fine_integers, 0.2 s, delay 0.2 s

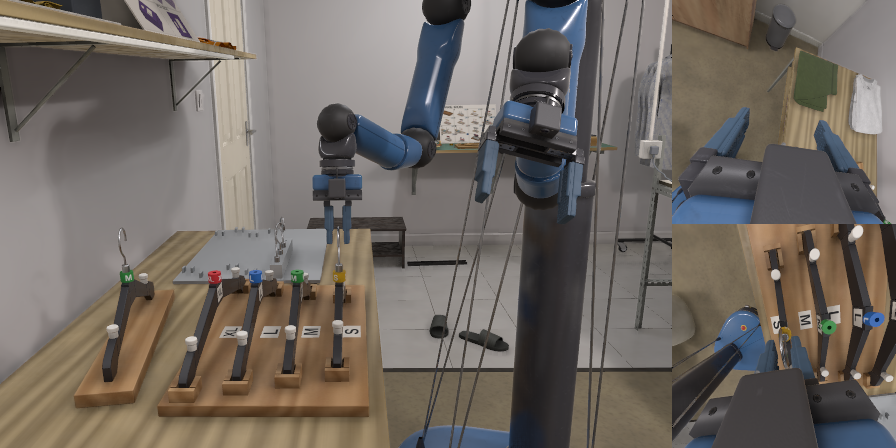R 454 103 222, 6 19 -98, 96 -29 0, 22. L 336 539 377, 40 50 -77, 91 -31 27, 94. Base. Camera 731 1122 528, -25 -93 -25, -96 26 -2
45431,10338,22247,-24212,-17943,-2483,2216,33555,53936,37684,-22086,-17380,-9931,9400,0,0,0

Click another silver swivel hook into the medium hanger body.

48699,8416,27314,-24252,-18052,-2268,2216,33558,53919,37681,-22085,-17380,-9930,9400,19,16,1
